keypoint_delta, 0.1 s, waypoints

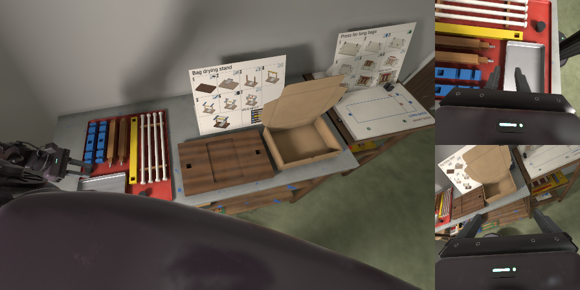R 580 401 34, -21 64 74, 96 26 5, 110. L -498 703 290, 58 81 10, 19 -2 -98, 30. Base. Head 17 60. Camera 806, 0 87 50, 100 0 0

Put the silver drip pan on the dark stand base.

R501501500500499500500499500 L490523501496503502496501502 B500500500 E495500
